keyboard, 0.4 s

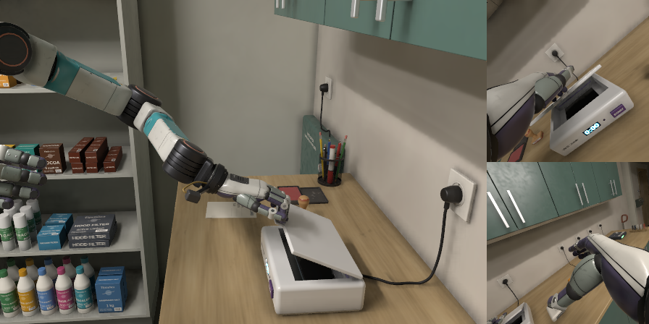R -255 190 486, 83 39 39, 51 -27 -82, 93, tips 15 -10 122, 21 103 119, 4 105 123, -13 105 119, -28 101 98. L 47 454 807, 35 94 0, -94 35 0, 0, tips 64 -96 80, 23 -88 109, 5 -93 116, -13 -87 111, -33 -76 96. Camera 592, 0 35 94, 100 0 0

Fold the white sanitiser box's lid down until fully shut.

L> a15 f51 s1
